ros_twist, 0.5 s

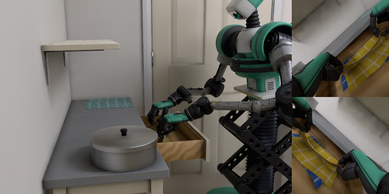R 525 -49 765, 39 9 -92, 89 23 40, 3, tips 16 42 122, 21 60 126, 4 60 125, -10 42 60, -22 41 54. L 524 162 770, 38 -8 -92, -89 23 -38, 0, tips 21 -57 116, 21 -68 127, 4 -60 126, -10 -40 66, -21 -39 60. Base. Camera 801 1386 1211, -16 -97 -21, -99 16 -2

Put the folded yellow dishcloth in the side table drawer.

right_twist: {linear: {x: 0.000, y: 0.000, z: 0.000}, angular: {x: 0.00, y: 0.00, z: 0.00}}
right_gripper: {position: 0.036}
right_thumb: {thumb_x: -0.011, thumb_y: -0.055, thumb_z: 0.004}
right_index: {index_x: 0.000, index_y: 0.000, index_z: 0.000}
right_middle: {middle_x: 0.000, middle_y: 0.000, middle_z: 0.000}
right_ring: {ring_x: 0.000, ring_y: 0.000, ring_z: 0.000}
right_little: {little_x: 0.000, little_y: 0.000, little_z: 0.000}
left_twist: {linear: {x: 0.000, y: 0.000, z: 0.000}, angular: {x: 0.00, y: 0.00, z: 0.00}}
left_gripper: {position: 0.000}
left_thumb: {thumb_x: 0.000, thumb_y: 0.000, thumb_z: 0.000}
left_index: {index_x: 0.000, index_y: 0.000, index_z: 0.000}
left_middle: {middle_x: 0.000, middle_y: 0.000, middle_z: 0.000}
left_ring: {ring_x: 0.000, ring_y: 0.000, ring_z: 0.000}
left_little: {little_x: 0.000, little_y: 0.000, little_z: 0.000}
cmd_vel: {linear: {x: 0.000, y: 0.000}, angular: {z: 0.000}}
